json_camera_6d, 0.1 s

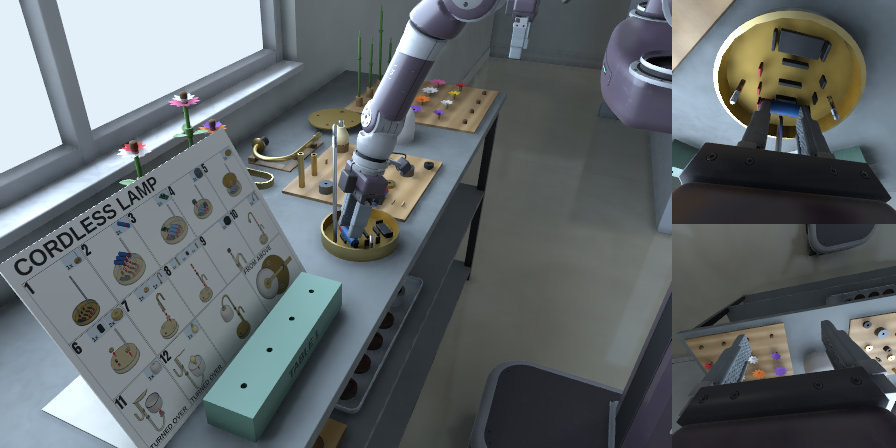R 459 -441 1343, 0 84 55, -42 50 -76, 94. L 30 4 1064, -25 87 44, 37 50 -78, 36. Base. Camera 1421, 0 -84 -55
{"right": {"position": [0.459, -0.441, 1.343], "rotation": [0.909, 0.228, -0.350, -0.418, 0.497, -0.761], "gripper": 0.094}, "left": {"position": [0.030, 0.004, 1.064], "rotation": [0.897, 0.033, 0.441, 0.367, 0.501, -0.784], "gripper": 0.036}, "base": [0.000, 0.000, 0.000]}

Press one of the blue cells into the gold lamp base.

{"right": {"position": [0.460, -0.441, 1.343], "rotation": [0.909, 0.228, -0.350, -0.418, 0.497, -0.760], "gripper": 0.094}, "left": {"position": [0.030, 0.013, 1.070], "rotation": [0.898, 0.032, 0.439, 0.366, 0.501, -0.785], "gripper": 0.036}, "base": [0.000, 0.000, 0.000]}
